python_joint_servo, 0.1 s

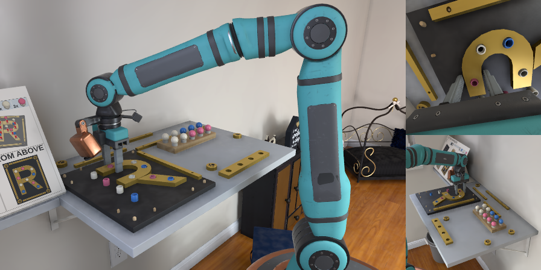R joints -24 3 108 0 69 -57, 618 244 30, 0 0 -100, -99 16 0, 46. Camera -68 849 437, 50 -80 -33, -85 -53 1
arm.servo_j([-0.414, 0.054, 1.885, -0.003, 1.200, -1.000])
arm.gripper.move(0.046)

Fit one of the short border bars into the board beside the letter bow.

arm.servo_j([-0.414, 0.053, 1.881, -0.003, 1.205, -0.999])
arm.gripper.move(0.052)
